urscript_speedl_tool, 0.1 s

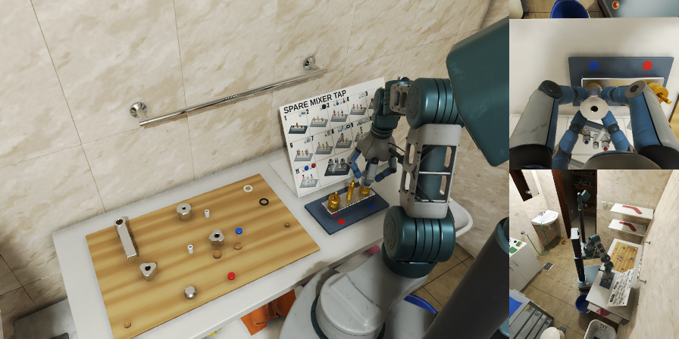R 361 803 876, 0 100 0, -96 0 26, 37, tips 0 -28 157, 28 0 157, 0 28 157, -28 0 157. Base. Camera 916, 1 67 74, 100 -2 0

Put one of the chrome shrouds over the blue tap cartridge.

speedl(in_tool([0.000, 0.000, 0.080, 0.00, 0.00, 0.00]), a=5)
rq_move(219)
set_thumb([0.000, 0.000, 0.000])
set_index([0.000, 0.000, 0.000])
set_middle([0.000, 0.000, 0.000])
set_ring([0.000, 0.000, 0.000])
set_base([0.000, 0.000, 0.00])
